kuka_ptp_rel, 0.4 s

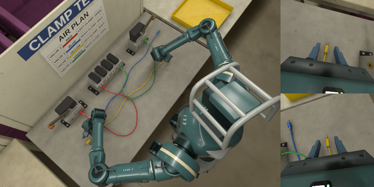R joints 95 42 -122 99 70 -95 -28, 449 -349 56, -2 -63 -77, -100 3 0, 46. L joints 78 48 -98 92 -127 103 135, 484 388 58, 2 65 -76, 100 -3 -1, 46. Torso joints 396. Base. Camera 145 322 1213, 22 -27 -94, -79 -62 -1

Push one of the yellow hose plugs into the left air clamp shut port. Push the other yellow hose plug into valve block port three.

R: PTP_REL {A1 -0.08, A2 -0.24, A3 0.11, A4 -0.32, A5 0.08, A6 0.00, A7 -0.09}
L: PTP_REL {A1 -0.02, A2 0.00, A3 -0.02, A4 0.01, A5 -0.06, A6 0.01, A7 0.08}
